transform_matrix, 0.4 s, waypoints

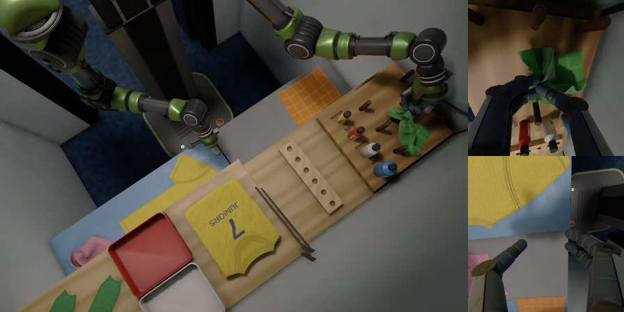R 366 -27 112, 0 0 -100, -100 1 0, 60, tips 0 -39 145, 12 38 147, -12 38 147. L 712 539 426, 22 -1 -97, 97 -4 22, 0, tips 0 -7 140, 12 -17 145, -12 -16 145. Base. Camera 664 -109 1376, -16 10 -98, 57 82 0
right matrix: -0.012 -1.000 0.001 0.366 -1.000 0.012 -0.001 -0.027 0.001 -0.001 -1.000 0.112; gripper: 0.060; thumb: 0.000 -0.039 0.145; index: 0.012 0.038 0.147; middle: -0.012 0.038 0.147
left matrix: 0.042 0.974 0.223 0.712 0.999 -0.041 -0.013 0.539 -0.003 0.223 -0.975 0.426; gripper: 0.000; thumb: 0.000 -0.007 0.140; index: 0.012 -0.017 0.145; middle: -0.012 -0.016 0.145
base: 0.000 0.000 0.000

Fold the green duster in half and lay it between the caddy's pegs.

right matrix: -0.004 -1.000 0.003 0.366 -1.000 0.004 0.001 -0.027 -0.001 -0.003 -1.000 0.112
left matrix: 0.052 0.989 0.138 0.696 0.999 -0.052 -0.009 0.540 -0.001 0.138 -0.990 0.408; thumb: 0.000 -0.021 0.130; index: 0.012 -0.003 0.139; middle: -0.012 0.000 0.139
base: 0.000 -0.001 0.000
